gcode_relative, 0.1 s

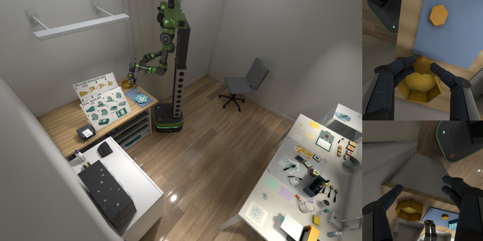R 368 -104 961, 14 9 -98, -88 46 -9, 80, tips 0 -50 145, 12 48 147, -12 48 146. L 480 117 937, -6 -5 -100, 64 77 -8, 28, tips 0 23 145, 12 -22 147, -12 -23 146. Base. Camera 256 1865 2278, -17 -63 -76, -99 14 10

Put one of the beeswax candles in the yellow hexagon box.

T1 G91 G1 X0.3 Y-0.1 Z-0.1 A0.0 B0.0 C0.0 S80.4
T2 G91 G1 X14.2 Y-15.7 Z0.5 A0.0 B-0.2 C-5.9 S13.7
